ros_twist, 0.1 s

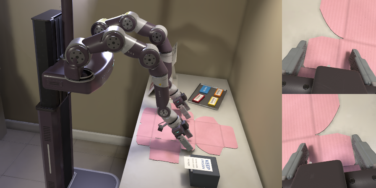R 591 -118 831, 65 3 -76, 0 -100 -4, 88. L 585 162 832, 65 -2 -76, 2 -100 4, 87. Base. Camera 443 -1275 1667, -9 88 -46, 99 14 8

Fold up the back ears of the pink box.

right_twist: {linear: {x: 0.000, y: 0.019, z: 0.059}, angular: {x: -0.03, y: 0.02, z: 0.02}}
right_gripper: {position: 0.085}
left_twist: {linear: {x: -0.004, y: -0.023, z: 0.061}, angular: {x: 0.00, y: 0.00, z: 0.00}}
left_gripper: {position: 0.085}
cmd_vel: {linear: {x: 0.000, y: 0.000}, angular: {z: 0.00}}
